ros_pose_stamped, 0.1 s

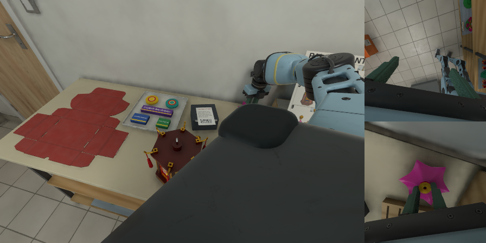R 335 -760 835, 0 0 -100, -51 -86 0, 25. L 280 402 1147, 0 0 -100, 0 -100 0, 110. Base. Head -45 46. Camera 125 -57 1394, 49 -49 -72, -71 -71 0
right_pose: {position: {x: 0.3352, y: -0.7598, z: 0.8346}, orientation: {x: -0.964, y: 0.265, z: 0.001, w: 0.002}}
right_gripper: {position: 0.0248}
left_pose: {position: {x: 0.2797, y: 0.4023, z: 1.1471}, orientation: {x: -1.000, y: -0.001, z: -0.002, w: 0.002}}
left_gripper: {position: 0.1100}
base: {forward: 0.0000, left: 0.0000, turn_left: 0.000}
head: {pan: -0.785, tilt: 0.809}

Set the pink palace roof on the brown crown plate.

right_pose: {position: {x: 0.3352, y: -0.7429, z: 0.8715}, orientation: {x: -0.964, y: 0.265, z: 0.001, w: 0.003}}
right_gripper: {position: 0.0000}
left_pose: {position: {x: 0.2794, y: 0.4027, z: 1.1470}, orientation: {x: -1.000, y: -0.001, z: -0.002, w: 0.002}}
